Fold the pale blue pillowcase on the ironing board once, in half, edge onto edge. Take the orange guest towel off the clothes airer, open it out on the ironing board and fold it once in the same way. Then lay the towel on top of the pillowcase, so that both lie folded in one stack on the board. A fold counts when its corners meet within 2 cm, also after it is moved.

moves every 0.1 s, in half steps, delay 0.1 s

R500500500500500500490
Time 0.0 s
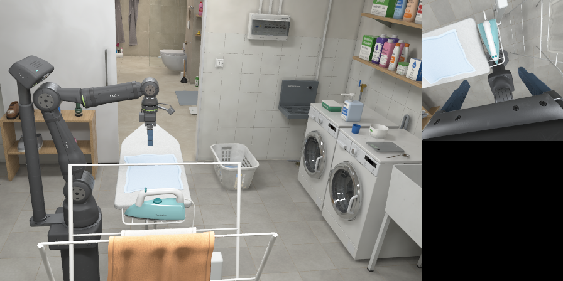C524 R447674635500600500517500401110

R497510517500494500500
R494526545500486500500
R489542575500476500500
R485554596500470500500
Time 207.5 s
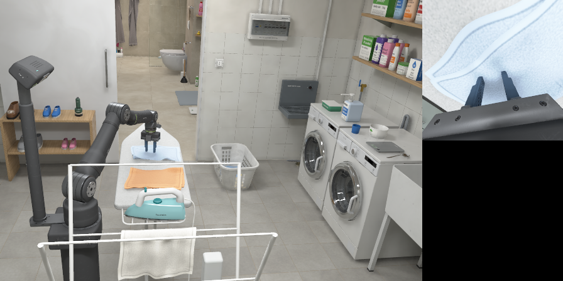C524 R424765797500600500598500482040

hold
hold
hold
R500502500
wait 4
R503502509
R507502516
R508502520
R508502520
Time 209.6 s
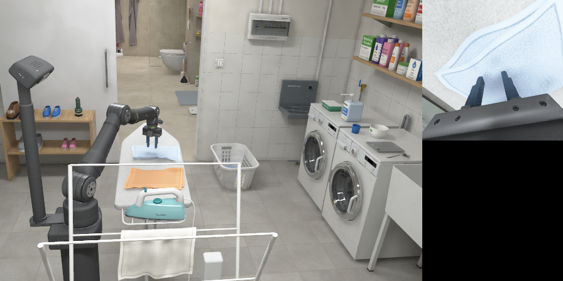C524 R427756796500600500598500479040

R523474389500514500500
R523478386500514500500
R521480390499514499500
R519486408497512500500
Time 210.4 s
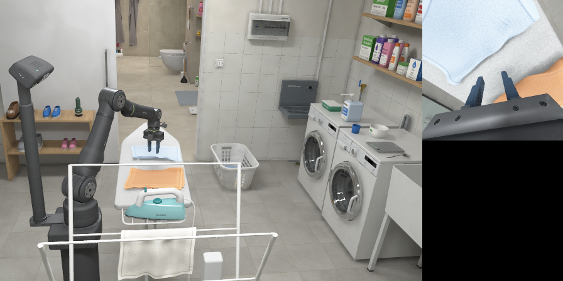C524 R434749761500600500594500465040

hold
R500500506500498500540
R500504531500490500540
R498508561500478500540
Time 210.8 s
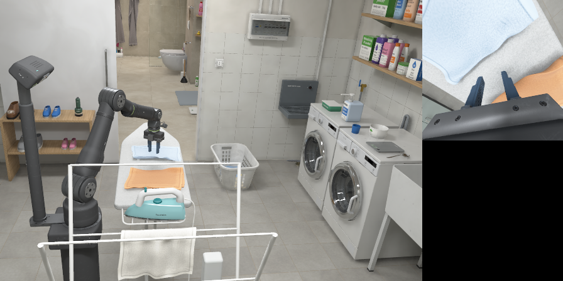C524 R434749762500600500594500466040

R497514595499466499540
R497516609500460500540
R497524617500458500530
R499528610500460500500
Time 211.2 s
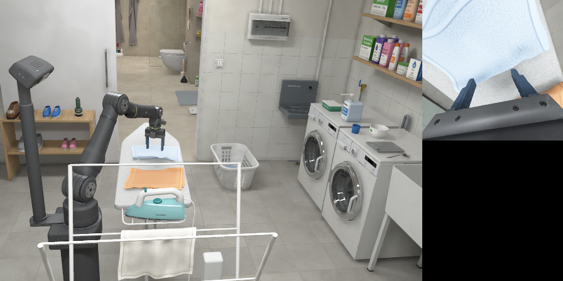C524 R434751781500600500599500489096

R498538575501472499500
R500546534
R501546510503496500500
R501542501
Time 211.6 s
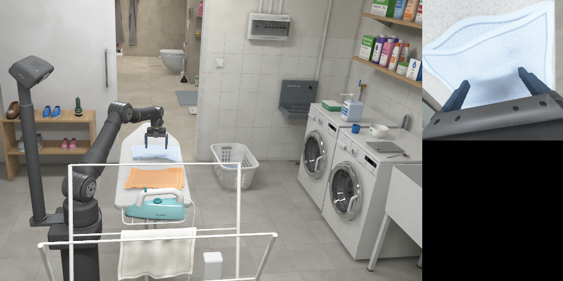C524 R434759794501600500600499506109

R501526499500500500500
hold
hold
hold
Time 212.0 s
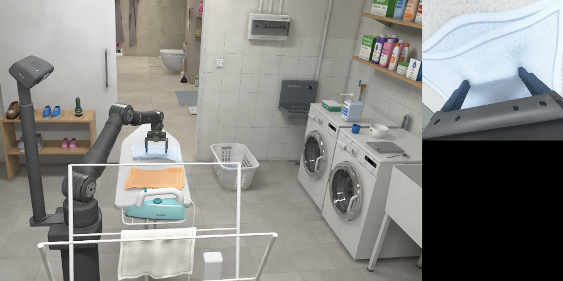C524 R434764794500600500600500506109

hold
R500502500
R500504500
R500506500
hold
R500504500
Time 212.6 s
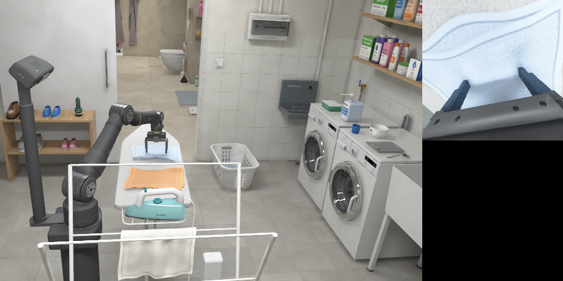C524 R434765794500600500600500506109

R500504500
R500506500
R500506500
R500500500
hold
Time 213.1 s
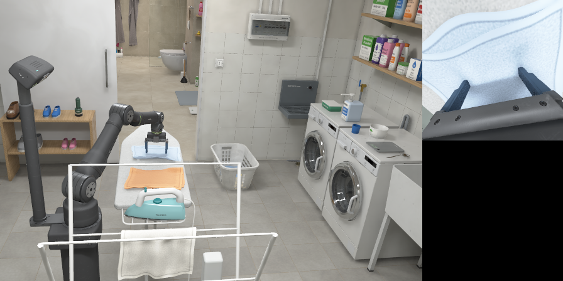C524 R434765794500600500600500506109

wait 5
R500502500
R500506500
hold
R500506500
hold
hold
R500506500500502500500
R497506497500510500500
R496508496500520500500
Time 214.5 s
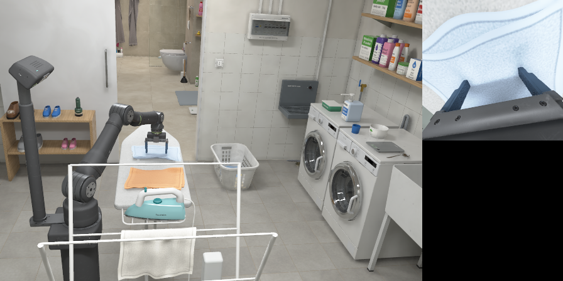C524 R434765794500600500600500505109

R492508494500526500500
R492510494500528500500
R492510494500524500500
R493508496500520500500
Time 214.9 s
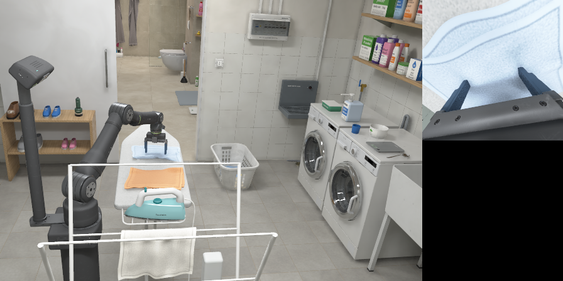C524 R433765793500600500599500489109

hold
R499510499500506500500
hold
hold
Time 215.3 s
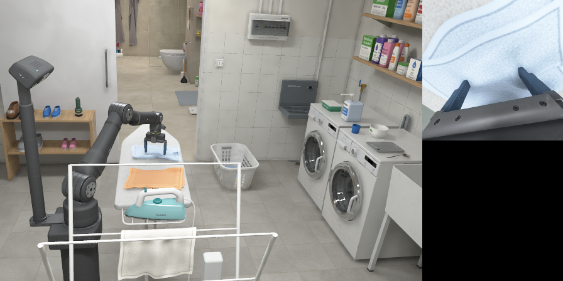C524 R432765793500600501598500483109

R497508500499500499500
R501508501497492500500
R503506503497484500500
R506506503500476500500
R504506504500474500500
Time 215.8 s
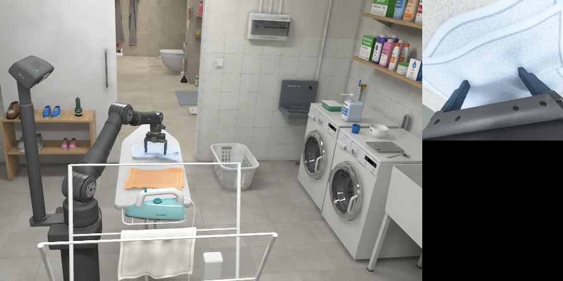C524 R433765793500600500599500490109

R506506503499476499500
R504506504499480499500
hold
hold
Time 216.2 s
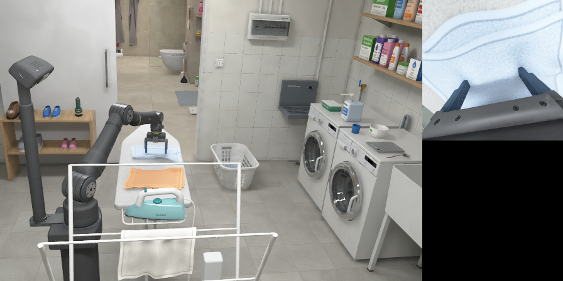C524 R433765794500600500600500505110

hold
R500496500500500500460
R501472499500498500490
R503446492500496500490
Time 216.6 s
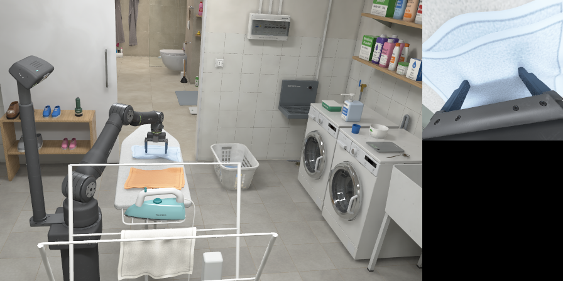C524 R433763794500600500600500505097

R510430462499498499460
R519430431499500499460
R527442401500498500460
R530454384500498500460
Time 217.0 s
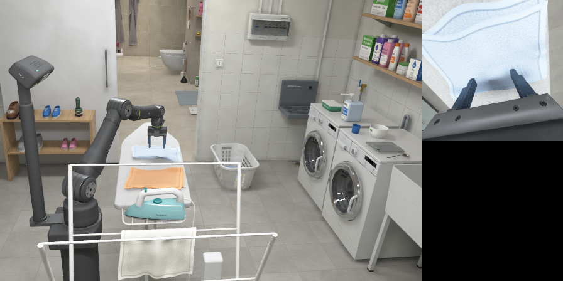C524 R437750782500600500600500507055

R531462374500498500460
R531464377500498500460
R531462374500498500460
R530464379499500501460
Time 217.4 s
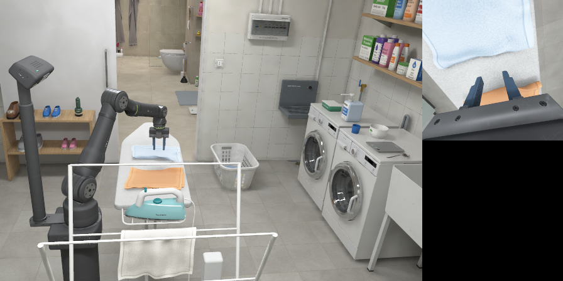C524 R443743757500600500600500508028

R531464377497500500472
R530468387497498500500
R524470404
R519476422
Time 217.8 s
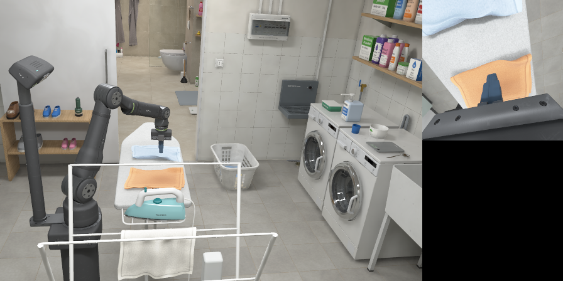C524 R449736733500600500600500509000

R512488458
hold
hold
R499500501500500500500
